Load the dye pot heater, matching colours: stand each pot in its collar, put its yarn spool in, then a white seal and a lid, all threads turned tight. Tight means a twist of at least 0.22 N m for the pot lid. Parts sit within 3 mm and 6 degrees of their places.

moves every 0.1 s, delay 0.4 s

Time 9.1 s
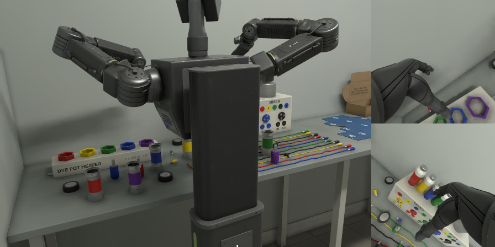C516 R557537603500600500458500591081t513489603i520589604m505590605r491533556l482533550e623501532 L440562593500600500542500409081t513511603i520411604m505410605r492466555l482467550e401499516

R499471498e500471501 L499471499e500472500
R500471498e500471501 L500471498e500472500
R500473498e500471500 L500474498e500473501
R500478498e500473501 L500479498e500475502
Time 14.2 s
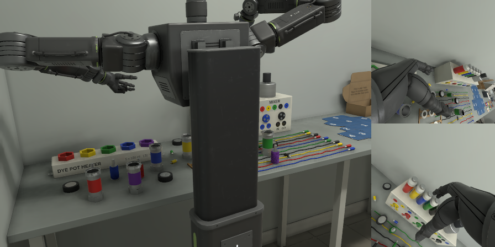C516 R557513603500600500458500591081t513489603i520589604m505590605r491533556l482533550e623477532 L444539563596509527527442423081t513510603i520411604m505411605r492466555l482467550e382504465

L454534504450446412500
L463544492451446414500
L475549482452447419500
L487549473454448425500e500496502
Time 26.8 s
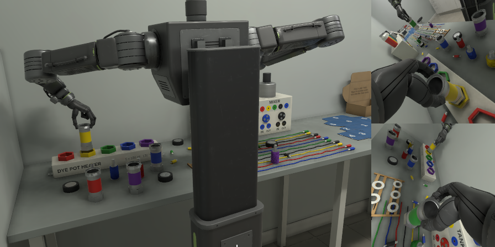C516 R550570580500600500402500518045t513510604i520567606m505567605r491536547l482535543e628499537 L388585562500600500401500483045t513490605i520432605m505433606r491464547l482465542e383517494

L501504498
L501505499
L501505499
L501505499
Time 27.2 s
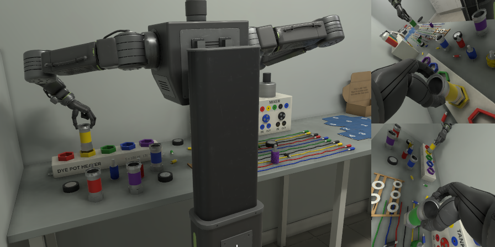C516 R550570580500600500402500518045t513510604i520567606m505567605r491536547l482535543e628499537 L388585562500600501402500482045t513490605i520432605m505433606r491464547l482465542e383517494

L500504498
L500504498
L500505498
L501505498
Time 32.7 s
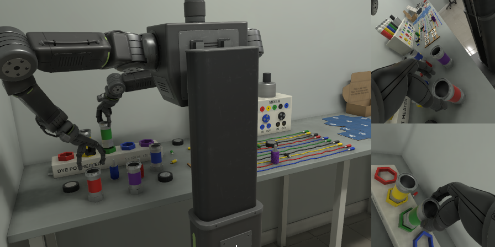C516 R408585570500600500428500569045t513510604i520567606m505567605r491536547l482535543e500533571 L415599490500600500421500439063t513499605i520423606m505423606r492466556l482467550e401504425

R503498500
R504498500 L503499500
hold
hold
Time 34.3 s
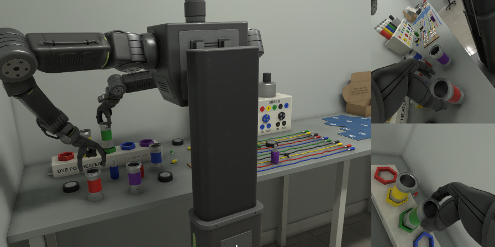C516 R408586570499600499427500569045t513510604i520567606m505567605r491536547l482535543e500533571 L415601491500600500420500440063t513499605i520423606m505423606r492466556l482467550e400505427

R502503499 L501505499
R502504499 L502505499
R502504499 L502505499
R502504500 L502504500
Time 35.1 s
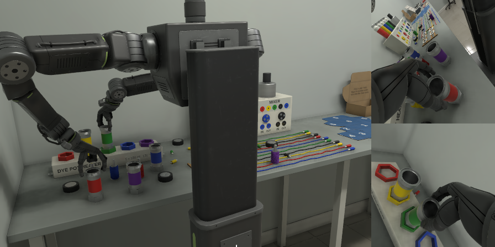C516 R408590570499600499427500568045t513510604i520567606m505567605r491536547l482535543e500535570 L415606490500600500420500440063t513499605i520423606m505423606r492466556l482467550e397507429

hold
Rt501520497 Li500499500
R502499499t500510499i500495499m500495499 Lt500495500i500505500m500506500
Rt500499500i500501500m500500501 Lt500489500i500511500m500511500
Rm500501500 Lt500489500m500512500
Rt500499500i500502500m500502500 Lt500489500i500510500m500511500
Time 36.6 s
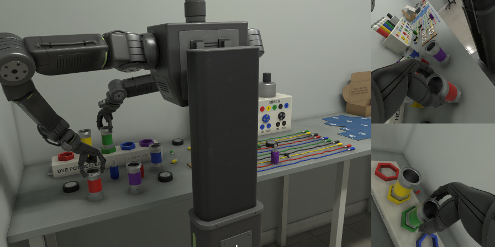C516 R408591570499600499427500568062t513502605i520576606m505576606r491535550l482533545e500536569 L415607490500600500420500440045t513490604i520432605m505432605r492466553l482467548e397507430

R509475488501494500500r500500501l501500501 L495471509500499500500i499510499m500511498r500500498l500500498
R514479478500488500500l501500501e511492514 L489466518500498500500
R519485469500482500500l500500501e514494516 L482461529500496500500
R522492462500478500500l500500501e516498515 L475459537501495500500m500511497r500499498l500499499
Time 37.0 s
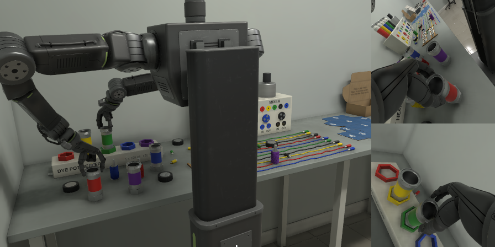C516 R408589570499600499427500568063t513501605i520577606m505577605r492534555l481533547e500535570 L415605491500600500420500440045t513490605i520433605m505433605r492466551l482466546e397507429

R524498458500476500500l500500501e516501513 L471458543501495500500
R524502457499476500500l500500501e515504510 L469462545500495500500
R525506456499475500500e515514505 L468466547500494500500
R525508457499475499500e515520501 L467476549500494500500
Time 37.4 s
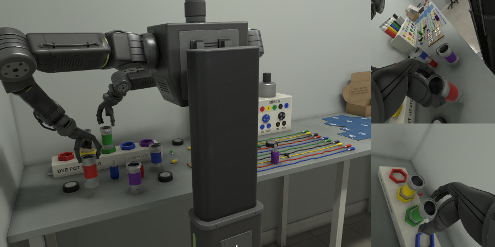C516 R412582563499600500418499557063t513501605i520577606m505577605r492534555l482533548e504533575 L410593497500600500422500438045t513490605i520433605m505433606r492466549l482466544e399505427

R525509456500475499500e515526497 L465486552501493500500
R525510456500476500500l501500501e513525495 L464494554501494501500
R525511457500476500500e513527493 L463500554501493501500
R525511457500476500500e511525492 L463502554501493501500
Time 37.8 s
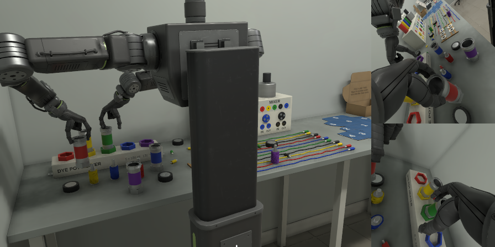C516 R420583549499600500405499532063t513501605i520577606m505577605r492533555l482533549e509534579 L398582512500600500426500433045t513490605i520433606m505433606r492465548l482465543e395507432

R525512457500475500500e511527489 L464504554500493501500
R525513457500475500500l500499500e509525488 L465505552500494501500
R524514457500476500500e509526485 L467506549500494501500
R524514457500476500500e506522486 L472508541501495501500
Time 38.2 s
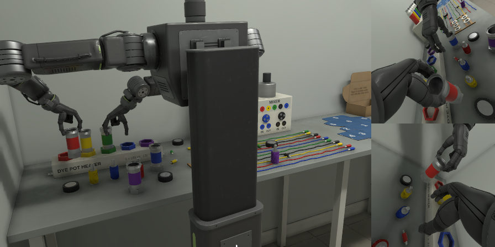C516 R429587535499600500400499504063t513501605i520577606m505577605r492533555l482533550e515543578 L385580530501600500431501428045t513490605i520433606m505433606r492465548l482465543e387510446

R524514456500476500500e505519487 L479509530501496502500
R524515457500476499500e505520484 L488508518
R524514459499477500500e507524480
R521513464499480500500e508526477 Lt500479496r500499499l500499499
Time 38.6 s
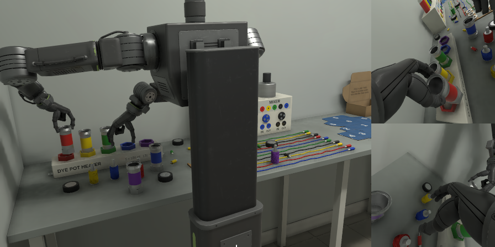C516 R436591523499600500402499479063t513501605i520577606m505577605r492533555l482533550e518551574 L374582545501600500436501423045t513490605i520433606m505433606r492465548l482465543e382513465

R517510472500485500500e508523479
R511506482500490500500e505516483
L501498500
hold
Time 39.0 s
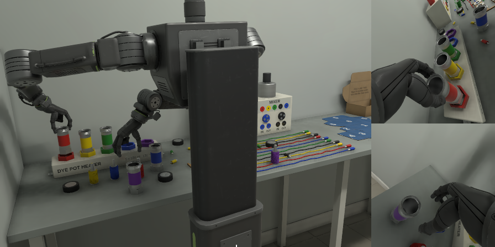C516 R445597507500600500414499450063t513501605i520577606m505577605r492533555l482532550e521559569 L368585554500600500438501421045t513490605i520433606m505433606r492465548l482465543e381515474

hold
hold
hold
hold
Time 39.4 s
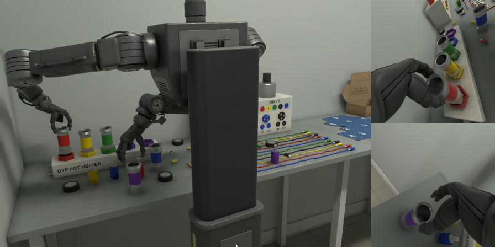C516 R448599501499600500420499440063t513501605i520577606m505577605r492533555l482532550e523565563 L368585554500600500438500421045t512490604i520433606m505433606r492464547l481464543e381515474

hold
L502497499
hold
hold
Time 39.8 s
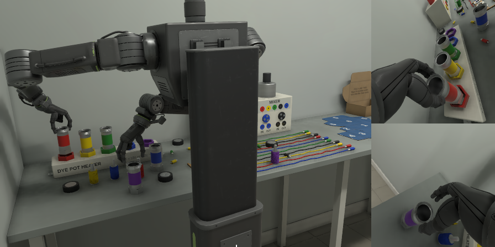C516 R448599501500600500420499440063t513501605i520577606m505577605r492533555l482532550e524565563 L367585554500600500438500421045t512490604i520433606m505433606r492464547l481464543e381515474

R502500499 L502497499
R502502499e500504496 L502497499500501500500
R502504499e502507493 L502498499
R501506499501500500500e503509490 L502500499
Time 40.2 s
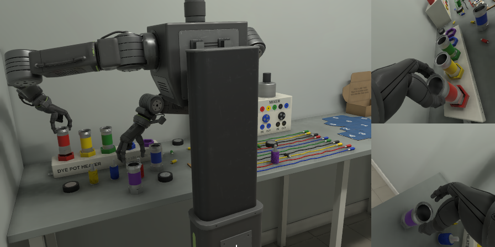C516 R448599501500600500420499440063t513501605i520577606m505577605r492533555l482532550e524565563 L367585554500600500438500421045t512490604i520433606m505433606r492464547l481464543e381515474

R501506499e503508490 L502502499500501500500
R501506499e502505492 L502503499
R502506499500500500500 L502503499
R502507499 L502503499
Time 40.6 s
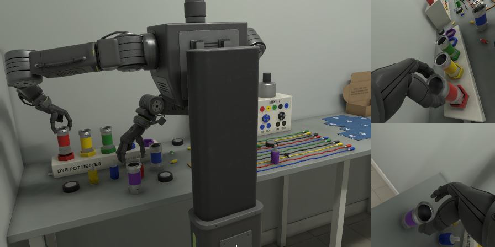C516 R448600501500600499420499440063t513501605i520577606m505577605r492533555l482532550e524566562 L367585554500600500438500422045t512490604i520433606m505433606r492464547l481464543e381516474

R502507499 L502503499
R501507500 L502502499
R501506500 L502503499
R502506499 L501503499
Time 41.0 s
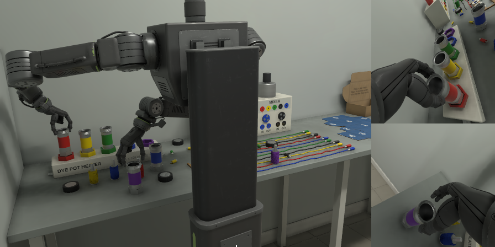C516 R448602501500600500420500440063t513501605i520577606m505577605r492533555l482532550e525569560 L368587554500600500437500422045t512490604i520433606m505433606r492464547l481464543e381516475

R502505499 L501504499
R502505499 L502504499
R502504500 L502503500
hold
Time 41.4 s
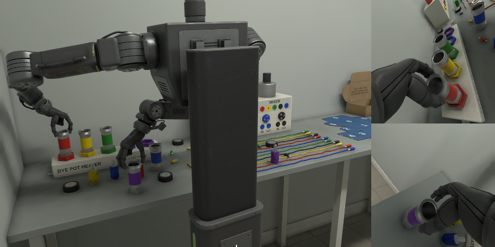C516 R448604501500600500420500440063t513501605i520577606m505577605r492533555l482532550e526569559 L368589554500600500437500422045t512490604i520433606m505433606r492464547l481464543e381517476

Lt502479497
hold
hold
Rt500503500i500498500m500497500 L502498499t501485498i499507499m500508498
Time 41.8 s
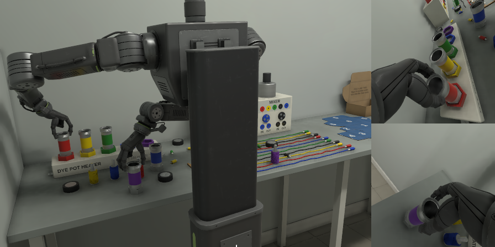C516 R448606501500600500420500440063t513501605i520577606m505577605r492533555l482532550e527570559 L368591554500600500437500422045t512490604i520433606m505433606r492464547l481464543e381518476

Rt500509500i500492500m500491500 Lt500496500i500502500m500502500
Rt500512500i500489500m500488500 Lt500501500i500499500m500499500
Rt500512500i500489500m500488500 L502498499t500501500i500499500m500499500
Rt500502500i500496500m500499500 Lt500501500i500498500m500498500
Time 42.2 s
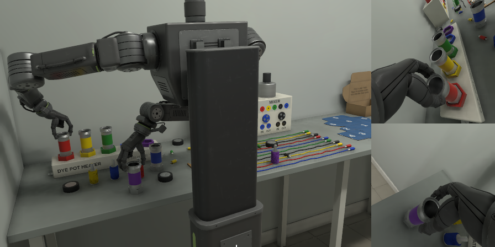C516 R448606501500600500420500440063t513501605i520577606m505577605r492533555l482532550e527570559 L367591554500600500437500422045t513490605i520433606m505433606r492464547l481464543e381518476

Rt500507500i499499500m500497499l500500499 Lt500502500i500497500m500498500
Rt501515498i499496499m500494498r500500498l500500498 Lt500506500i500494500m500493500r500500501l500500501
Rt502520497i499493499m500490497l501500498 Lt500506500i500493500m500492500r500501503l500501503
Rt502518497i499492499r500500497l501501498 Lt500504500l501502504
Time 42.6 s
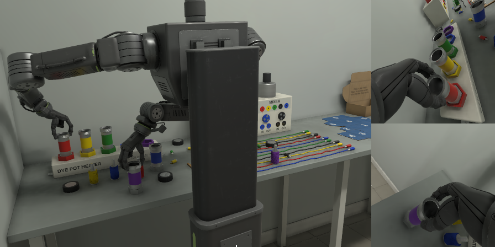C516 R448606501500600500420500440046t513509605i520568606m505568606r492533555l482532550e527570559 L368591554500600500437500422049t513493605i520431606m505431606r492464547l481464543e381518477

R501499499t502520496i499489498m500487497l501501498 Lm500497499r500501505l501502505
R501497499r500500498 Lm500500499r500501504
R501491500i499489499r500500498l500500498 Lr500500503l500500502
R502482502500501500500r500500498l500500498 Lr500500502l500500501
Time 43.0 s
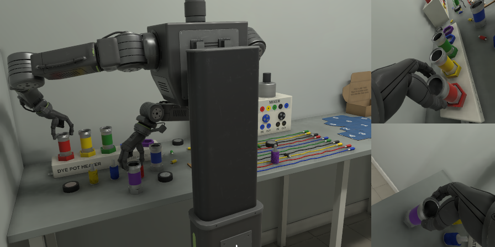C516 R448606501500600500420500440045t512511605i520569605m505569605r492533553l482533548e527570559 L368591554500600500437500422061t512498605i520425606m505424606r492465549l481465544e381518476

R502472506500503500500 Lr500500502l500500501
R502465514500505500500m500489498r500500498l500500498 L502497499
R502457525500509500500e494477528 L503490499
R502452536500513500500e494462543 L505483499l500500501
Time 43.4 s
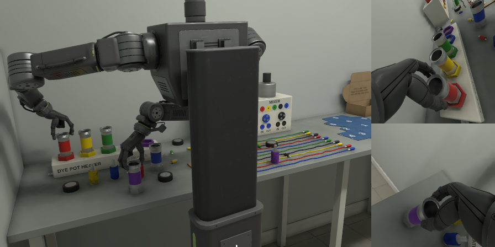C516 R448605501500600500420500440045t513510604i520568605m505568605r492533551l482533546e527570559 L368591554500600500437500422062t512499605i520423606m505423605r492466553l482467548e382518476

R503450544500516500500e494448552 L513477499500502500500
R504453549500518500500r500501499l500501499e500445550 L523476498500505500500
R504460553500520500500e507446545 L540480497500509500500
R504468557500522500500e515455537 L553486495500512500500
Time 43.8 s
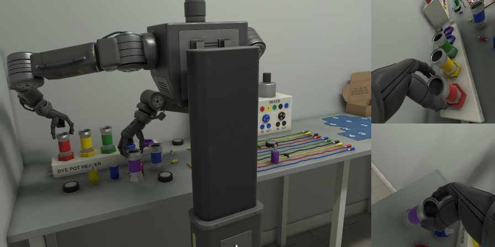C516 R448596505500600500417500444045t513510604i520568605m506568606r492533549l482533544e526567563 L368590554500600500437500422062t512499605i520423606m505424605r492466555l482467549e381518476

R504474560500523500500e521464529 L563493494500514500500
R504480562500524500500r500501499l500501500e524467525 L567498493500515500500
R504486563500524500500e524473519 L568503493500516499500
R504492563501524500500e524482514 L568507494500516499500
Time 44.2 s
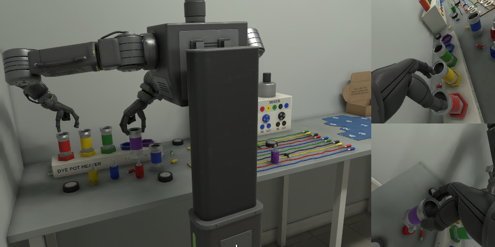C516 R448579524500600500406500465045t513511604i520568605m506568606r492534548l482534543e525550580 L376583553500600500432500426062t512499605i520423606m505424605r492466555l482467550e381515472

R504501563501524500500e523493508 L568510494500516499500
R504508563501523500500t500520497r499501500e522501504 L568512494500516500500
R504514562500523500500e520504502 L568513493500516500500
R504517562500523500500e516505500 L568513494500515500500
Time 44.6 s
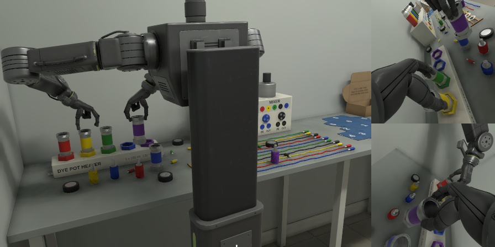C516 R448573545500600499400500492045t513511604i520568605m506568606r492535547l482535543e533538589 L398582552500600500421500439062t512499605i520423606m505424605r492466555l482467550e381514470

R504519559501523500500e512506499 L567515494500515499500
R504519554501521500500e508506498 L566516494500515499500
R504517542501516500500t502521496i499491499e505506498 L566517494500515499500
R503514529501511500500e503505498 L565517493500515500500e510512546
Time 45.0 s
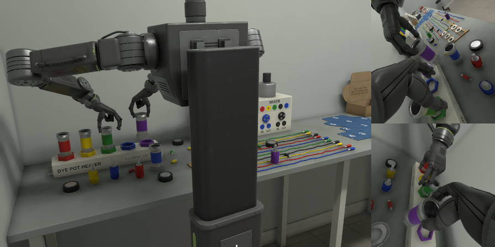C516 R449576566500600499402500519045t512510605i520568605m506568606r491536547l482535543e541537591 L420586551499600500411500455062t512499605i520423606m505424605r492466555l482467550e381515475

R502509514 L563517493500514500500e513513547
L558516494500513500500e515513545
L546513495500510499500
L534509496500507499500
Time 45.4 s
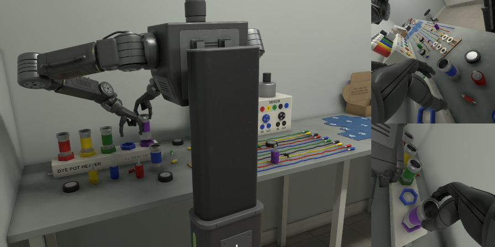C516 R449583584500600499409501541045t512510604i520567605m506568606r491536547l482535543e544539591 L442592550500600500404500471062t512499605i520423606m505424605r492466555l482467550e382519486

L519504497
R501498499 L509502498500502500500
L503500499
hold
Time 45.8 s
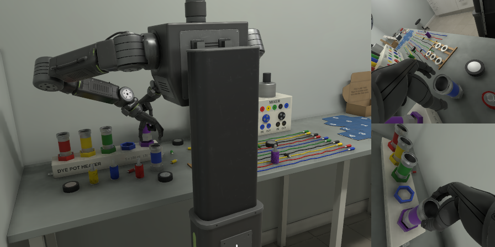C516 R449585587500600500410500544045t512510604i520568605m506568606r491536547l482535543e545540591 L459597549500600500401500484062t512499605i520423606m505424605r492466555l482467550e386523502

hold
hold
hold
L500500499
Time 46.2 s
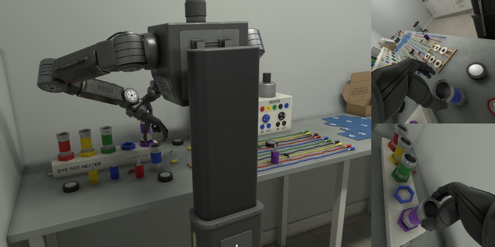C516 R449585587500600500410500544045t512510604i520568605m506568606r491536547l482535543e545540591 L463599549500600500401500488062t512499605i520423606m505424605r492466555l482467550e388525505

hold
hold
hold
hold
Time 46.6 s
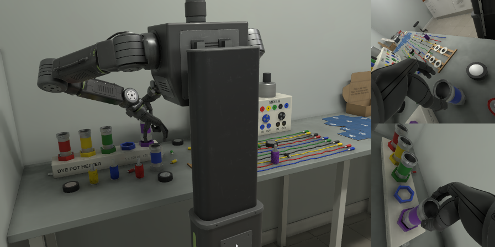C516 R449585587500600500410500544045t512510604i520568605m506568606r491536547l482535543e545540591 L463599549500600500401500488062t512499605i520423606m505424605r492466555l482467550e388525505

R501498499500501500500 L501501499
R500499498501502500500 L501503499501500500500
R500501498501503500500 L501505499
R500503498 L501506499
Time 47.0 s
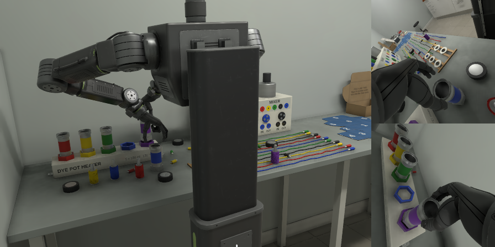C516 R449585587500600500410500544045t512510604i520568605m506568606r491536547l482535543e545540591 L463599549500600500401500488062t512499605i520423606m505424605r492466555l482467550e388525505

R501504499 L501506499
R501504499t503521497i499490499m499488497 L502507499
R502504499 L502507499
R501503499 L502507499
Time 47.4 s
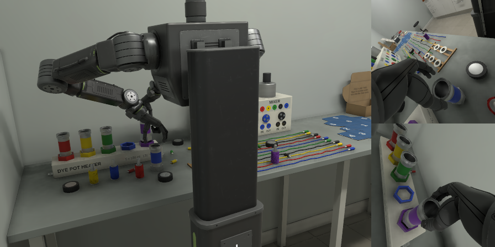C516 R449586587500600501411500546045t512510604i520568605m506568606r491536547l482535543e544540591 L463600549500600500401500488062t512499605i520423606m505424605r492466555l482467550e388526505

R501503499 L501507499
R501503499 L501507499
R501503499 L500506499
R501504499t500521496m500489497 L501505499
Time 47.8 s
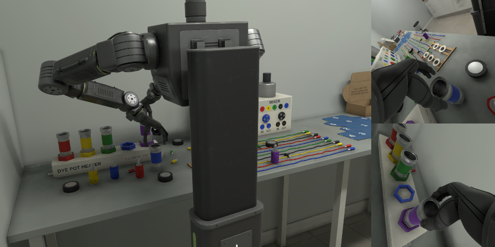C516 R449588587501600501412500547045t514510605i520568606m505567606r491536547l482535543e544541590 L463602549500600500401500488062t512499605i520423606m505424605r492466555l482467550e389527505

R501505499 L501505499
R502505499 L501505499
hold
hold
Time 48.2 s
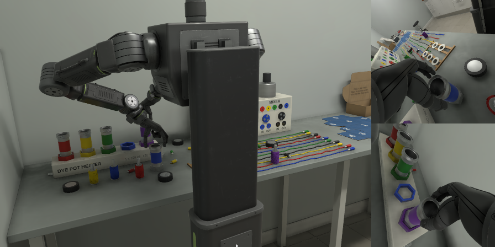C516 R449589587500600501412500547045t514510605i520568606m504567606r491536547l482535543e544542590 L463605549500600500401500488062t512499605i520423606m505424605r492466555l482467550e389528505

hold
R501498499
hold
hold
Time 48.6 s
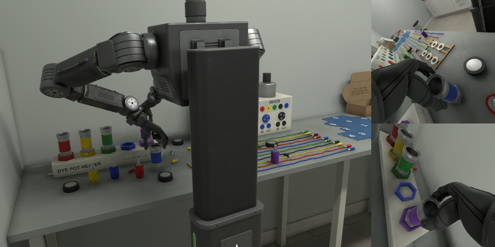C516 R449591587501600501412500547044t513510605i520568606m504567606r491536547l482535543e544543589 L463607549500600500401500488062t512499605i520423606m505424605r492466555l482467550e390529506

R501499499t500511499i500495500m500495499 Lt500496500i500504500m500506500
Rt501500500i500500501m500499500 Lt500490500i500510500m500511500
Rt500499500i500501500m500501500 Lt500489500i500511500m500512500
Rt500499500i500501500m500501500 Lt500490500i500511500m500511500
Rt500498500i500502500m500502500 Lt500501500i500500499m500501500
Rt500498500i500503500m500503500 L501500499t500493499i499502499m500503499l500500499
Rt500493500i500508500m500509500r500500501l500499502 Lt501484498i499505499m500506498r500500498l500500498
Ri500506499m501507499r500498505 Lt501480497i499509499m500510497l501500498
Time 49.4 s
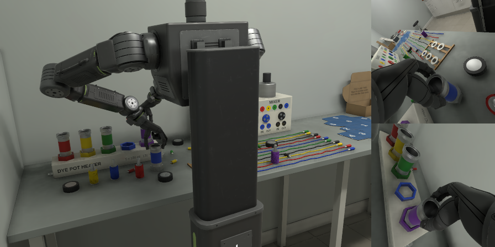C516 R449591587500600501412500547047t513509605i520569606m504568606r491536547l482535543e544543589 L463606549500600500401500488048t513492605i520431606m505432605r492466555l482467550e390529506

Rr500499504l501498505 Lr500500498l501500498
Rt499499500l500499502 Lt502479497i499511499m500512498r500500498l501500498
R501496499r500500502l501498503 L501495499r500500498
R502488499l501499502 L501488499r500500498l500500498
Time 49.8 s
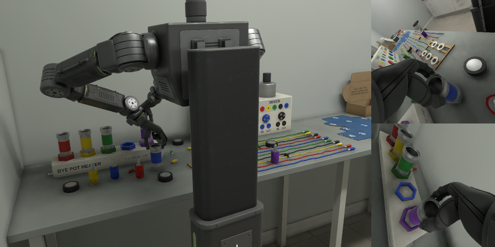C516 R449591587500600501412500547054t513506605i520573606m504573606r491536547l481535543e544543589 L463607549500600500401500488046t512491605i520432605m505432605r492466555l482467549e390529506

R506480498500499500500m500499500r500500502 L498479502500501500500m500511497r500500498l500500498
R513475497500498500500r500500502 L494472506500502500500
R524473496500496500500l500500501 L485466513500504500500t500479497r500500498l500500498
R539474495500494500500r500500502e538483508 L476464522500506500500e495480500
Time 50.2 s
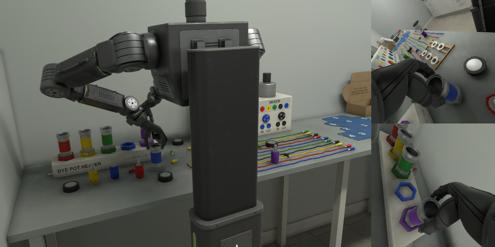C516 R449591587500600501412500547063t513502605i520577605m505577605r491535551l482533547e544543589 L463607549500600500401500488045t512490604i520433605m505433605r492466552l483467547e390529506

R552477493500491500500e551481506 L467463530500507500500
R560479492499490500500l500501501 L463463535500509500500r499499499l500499499
R561482492499490500500 L460466538500509500500
R560485492499490500500 L458470539500510501500
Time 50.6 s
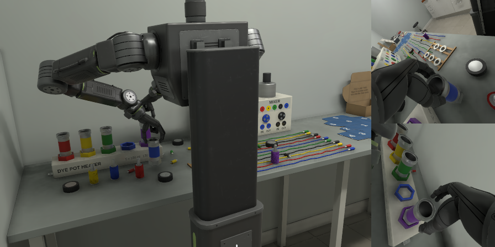C516 R452584586500600501411500545062t512502605i520577605m505577605r491534554l482532549e548540591 L461599551500600500401500490045t513491605i520433605m505434605r492466550l482467545e388526504

R552488492499491500500 L457479539500510501500
R541491493499493500500 L457490538500510501500r500499499l500499499e512499525
R527495495 L463500533500509500500e513502524
L471506526500506501500
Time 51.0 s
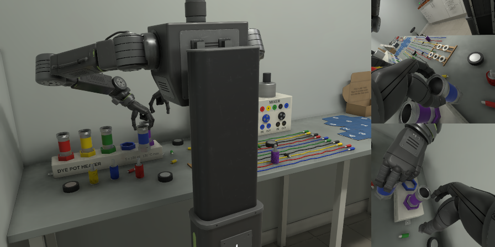C516 R467577585500600501407499537062t512502605i520577605m505576605r491534555l482533550e566534592 L450589560501600500400501498045t513491605i520433605m505434605r492466548l482466544e387520505

R505499498500499499500 L482507516501504501500
hold
R501499498 L497501501
hold
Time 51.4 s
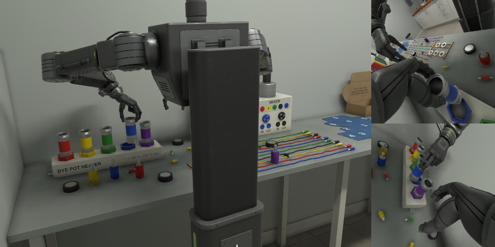C516 R485573583499600500404499527062t512502605i520577605m505576605r491534556l482533550e582530589 L434583574501600500401501511045t512491605i520433605m505434605r491465547l482465543e390519511

hold
hold
hold
hold
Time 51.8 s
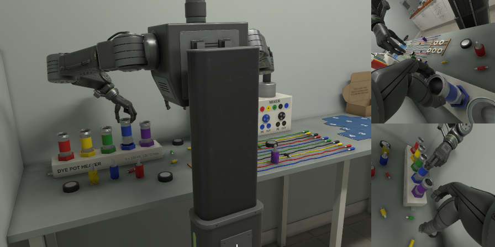C516 R486573583500600500404500526062t512502605i520577605m505576605r491534556l482533550e583529589 L429585579500600500401500514045t512491605i520433605m505434605r492465547l482465542e392520515

R500500499
hold
R500500498
hold
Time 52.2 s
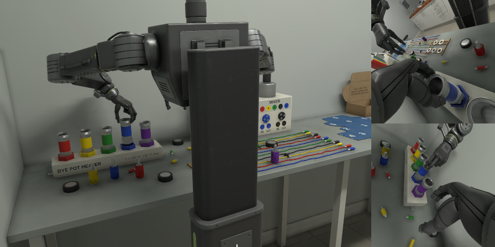C516 R486573583500600500404500526062t512502605i520577605m505576605r491534556l482533550e583529589 L429585578500600501401500514045t512491605i520433605m505434605r492465547l482465542e392520515

hold
hold
L501498499500501500500
L501499499500502500500
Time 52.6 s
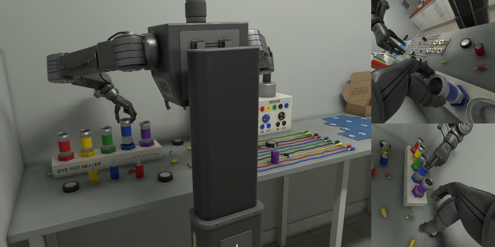C516 R486573583500600500404500526062t512502605i520577605m505576605r491534556l482533550e583529589 L429585578500600501401500514045t512491605i520433605m505434605r492465547l482465542e392520515

L502501500
L501503500500502500500
L501504499
L501505499
